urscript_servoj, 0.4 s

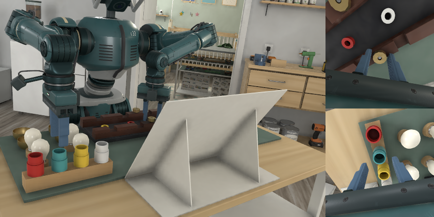R joints 107 38 -121 47 -67 85 -85, 596 -404 132, 0 0 -100, -100 2 0, 54. L joints 106 10 -110 94 -75 72 34, 422 -15 70, 0 0 -100, 71 71 0, 36. Torso joints 314. Base. Camera 1290 -630 444, -76 58 -30, 58 81 10
servoj([1.8755, 0.6698, -2.1067, 0.8243, -1.1619, 1.4883, -1.4797]) # right
rq_move(130) # right
servoj([1.8416, 0.1711, -1.9226, 1.6420, -1.3133, 1.2607, 0.5946]) # left
rq_move(171) # left
set_torso([0.314])
set_base([0.000, 0.000, 0.0000])

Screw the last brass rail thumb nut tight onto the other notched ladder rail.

servoj([1.8744, 0.6707, -2.1068, 0.8256, -1.1621, 1.4863, -1.4793]) # right
servoj([1.9033, 0.1465, -1.9974, 1.6445, -1.2440, 1.1931, 1.4994]) # left
set_torso([0.315])
